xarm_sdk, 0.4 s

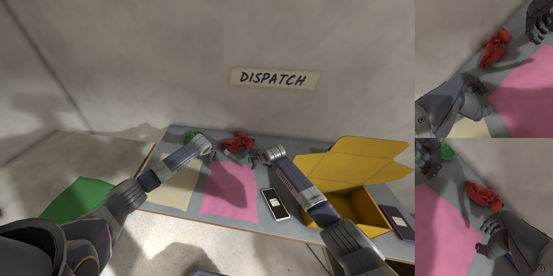R 641 -130 50, 0 0 -100, 98 18 0, 30, tips 15 24 124, 21 69 125, 4 70 126, -12 70 122, -28 72 109. L 638 83 57, 0 1 -100, -99 17 0, 30, tips 15 -24 124, 21 -69 125, 4 -69 125, -12 -70 122, -27 -72 109. Base. Head 10 42. Camera 117 14 684, 73 13 -67, 17 -98 0
right.set_servo_cartesian([641.3, -130.4, 50.5, -179.9, 0.1, 100.4])
right.set_gripper_position(269)
right.move_thumb(15.1, 24.1, 124.4)
right.move_index(21.0, 69.2, 124.9)
right.move_middle(4.1, 69.8, 125.6)
right.move_ring(-12.4, 69.9, 121.7)
right.move_little(-27.6, 71.7, 109.0)
left.set_servo_cartesian([638.3, 83.4, 57.2, 179.9, 0.4, -99.5])
left.set_gripper_position(266)
left.move_thumb(15.1, -24.2, 124.4)
left.move_index(21.0, -68.9, 125.5)
left.move_middle(3.9, -69.5, 125.2)
left.move_ring(-12.4, -69.6, 121.7)
left.move_little(-27.3, -71.8, 109.2)
base.move(0.0, 0.0, 0.0)
head.move(10.0, 42.1)

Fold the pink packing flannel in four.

right.set_servo_cartesian([641.5, -131.0, 47.2, -179.9, 0.2, 100.5])
right.set_gripper_position(267)
right.move_thumb(14.7, 23.9, 124.2)
right.move_index(20.9, 69.4, 124.9)
right.move_middle(4.1, 69.7, 125.7)
right.move_ring(-12.5, 70.3, 121.8)
right.move_little(-27.6, 72.0, 108.8)
left.set_servo_cartesian([640.0, 80.2, 48.4, 180.1, 0.4, -99.7])
left.set_gripper_position(264)
left.move_thumb(15.2, -23.9, 124.5)
left.move_index(20.9, -69.3, 124.6)
left.move_middle(4.1, -69.3, 125.9)
left.move_ring(-12.5, -69.5, 121.7)
left.move_little(-27.2, -72.0, 109.4)
